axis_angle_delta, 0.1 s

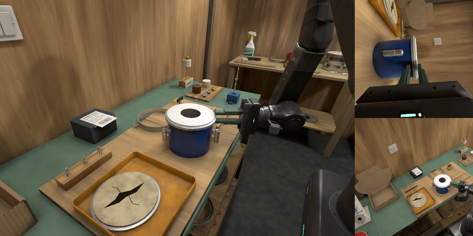R 457 -124 935, 85 53 -4, 4 2 100, 19. Base. Camera 269 395 1230, 48 -72 -49, -82 -57 2

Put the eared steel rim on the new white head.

position: -0.7 -0.4 -0.1; rotation: -0.76 0.65 0.00 0.5
